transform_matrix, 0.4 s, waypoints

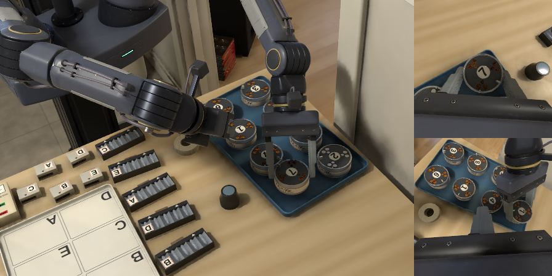R 666 23 936, -8 64 -76, 90 37 22, 0. L 775 91 853, 51 -43 -74, -64 -77 0, 69. Camera 1355 -429 1749, -61 36 -71, 59 80 -11
right matrix: -0.429 0.900 -0.078 0.666 0.668 0.375 0.643 0.023 0.607 0.224 -0.762 0.936; gripper: 0.000
left matrix: 0.569 -0.642 0.513 0.775 -0.478 -0.767 -0.429 0.091 0.669 -0.001 -0.743 0.853; gripper: 0.069

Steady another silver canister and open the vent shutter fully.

right matrix: -0.429 0.900 -0.078 0.666 0.668 0.375 0.643 0.023 0.608 0.223 -0.762 0.936; gripper: 0.001
left matrix: 0.571 -0.642 0.512 0.775 -0.478 -0.767 -0.429 0.092 0.668 0.001 -0.744 0.828; gripper: 0.081
